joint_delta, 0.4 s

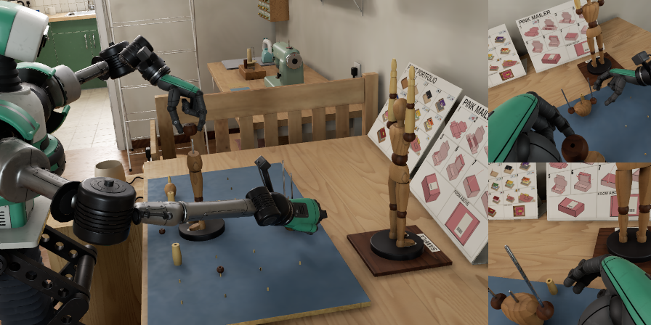R joints 80 44 -91 72 -59 21 -162, 659 -125 77, 1 75 -66, 100 -1 0, 61, tips 15 9 124, 24 85 125, 6 85 125, -10 40 66, -22 39 59. L joints 107 44 -79 125 72 -78 90, 438 8 291, 0 -34 -94, -100 0 0, 18, tips 15 -23 124, 15 -67 125, 7 -45 62, -10 -42 56, -22 -41 51. Torso joints 255. Base. Camera 385 -1270 679, 13 92 -36, 98 -16 -7

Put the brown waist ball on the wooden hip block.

R500500500500500500500535t501479499i497521499m498522500r497551558l495539550 L500500500500500500500485t501487497i502512497m500500500r500500500l500500500 B500500500
